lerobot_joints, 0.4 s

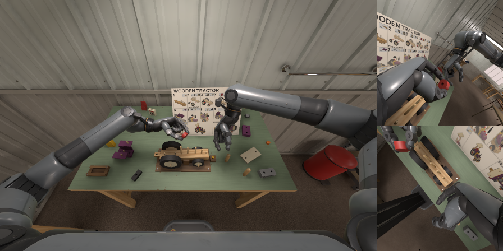R joints 64 62 -70 108 109 -89 41, 414 -145 1045, -88 -5 -47, 43 32 -84, 21, tips 17 20 123, 26 70 124, 6 44 74, -13 40 66. L joints 24 52 -34 107 127 -52 9, 456 23 1076, -60 -76 -24, -79 61 3, 10, tips 16 -26 123, 25 -62 125, 6 -45 64, -14 -43 57. Torso joints 776. Base. Head 0 50. Camera 127 0 1527, 64 0 -77, 0 -100 0
{"right_j1.pos": 64.0, "right_j2.pos": 62.4, "right_j3.pos": -69.7, "right_j4.pos": 107.5, "right_j5.pos": 109.5, "right_j6.pos": -88.6, "right_j7.pos": 40.8, "right_grip.pos": 21, "right_thumb_x.pos": 16.9, "right_thumb_y.pos": 19.8, "right_thumb_z.pos": 123.1, "right_index_x.pos": 25.6, "right_index_y.pos": 69.7, "right_index_z.pos": 124.3, "right_middle_x.pos": 5.6, "right_middle_y.pos": 44.1, "right_middle_z.pos": 74.3, "right_ring_x.pos": -13.1, "right_ring_y.pos": 40.3, "right_ring_z.pos": 66.1, "left_j1.pos": 24.2, "left_j2.pos": 52.0, "left_j3.pos": -34.1, "left_j4.pos": 106.8, "left_j5.pos": 127.4, "left_j6.pos": -51.5, "left_j7.pos": 8.5, "left_grip.pos": 11, "left_thumb_x.pos": 16.5, "left_thumb_y.pos": -26.4, "left_thumb_z.pos": 123.3, "left_index_x.pos": 24.9, "left_index_y.pos": -62.0, "left_index_z.pos": 124.9, "left_middle_x.pos": 5.6, "left_middle_y.pos": -44.8, "left_middle_z.pos": 63.7, "left_ring_x.pos": -13.6, "left_ring_y.pos": -43.0, "left_ring_z.pos": 56.6, "t1.pos": 776.2, "forward.pos": 0.0, "left.pos": 0.0, "turn_left.pos": 0.0, "pan.pos": 0.1, "tilt.pos": 50.0}

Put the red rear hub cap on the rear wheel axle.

{"right_j1.pos": 66.5, "right_j2.pos": 59.6, "right_j3.pos": -70.5, "right_j4.pos": 102.7, "right_j5.pos": 113.5, "right_j6.pos": -88.4, "right_j7.pos": 56.4, "right_grip.pos": 26, "right_thumb_x.pos": 16.9, "right_thumb_y.pos": 17.3, "right_thumb_z.pos": 123.9, "right_index_x.pos": 26.0, "right_index_y.pos": 74.7, "right_index_z.pos": 124.8, "right_middle_x.pos": 5.6, "right_middle_y.pos": 43.8, "right_middle_z.pos": 75.3, "right_ring_x.pos": -13.1, "right_ring_y.pos": 40.3, "right_ring_z.pos": 67.4, "left_j1.pos": 20.2, "left_j2.pos": 48.0, "left_j3.pos": -33.4, "left_j4.pos": 106.7, "left_j5.pos": 129.4, "left_j6.pos": -46.3, "left_j7.pos": 7.9, "left_grip.pos": 0, "left_thumb_x.pos": 20.4, "left_thumb_y.pos": -44.5, "left_thumb_z.pos": 118.3, "left_index_x.pos": 22.9, "left_index_y.pos": -44.6, "left_index_z.pos": 118.4, "left_middle_x.pos": 5.6, "left_middle_y.pos": -44.8, "left_middle_z.pos": 63.6, "left_ring_x.pos": -13.4, "left_ring_y.pos": -42.6, "left_ring_z.pos": 56.6, "t1.pos": 777.8, "forward.pos": 0.0, "left.pos": 0.0, "turn_left.pos": 0.0, "pan.pos": 0.1, "tilt.pos": 50.1}
